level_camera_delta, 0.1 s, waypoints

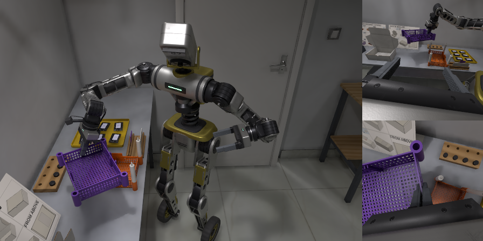R -420 799 945, -36 91 -22, -52 0 86, 3. L 141 726 919, -96 27 -4, 0 14 99, 110. Base. Camera 1070, 0 56 83, 100 1 0

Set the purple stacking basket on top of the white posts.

R494483525499482500497 L499500500 B500500501
